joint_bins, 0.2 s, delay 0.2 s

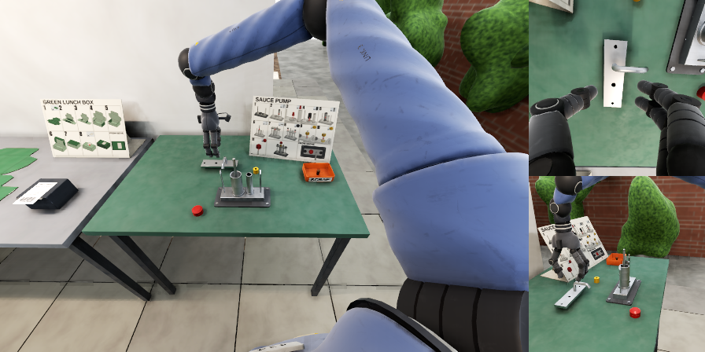R joints 116 15 -127 80 -65 30 -5, 900 -86 119, -2 0 -100, -93 37 2, 66, tips 0 -45 177, 15 44 178, -15 43 178. Torso joints 606. Camera 136 -33 609, 69 -26 -67, -36 -93 0

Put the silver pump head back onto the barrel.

124 128 128 128 130 125 129 110 128 128 128 128 128 128 128 128 128 128
